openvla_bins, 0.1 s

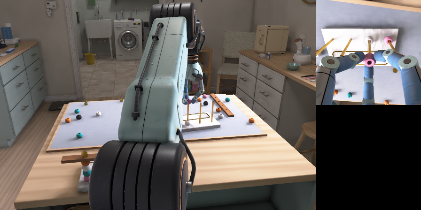R 119 -20 1049, 2 92 39, -96 -9 26, 18, tips 0 -16 146, 17 9 146, -13 8 146. Base. Camera 516, -1 -92 -38

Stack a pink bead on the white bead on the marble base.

128 132 130 128 128 128 5 128 128 128 128 128 128 128 128 128 128 128 128
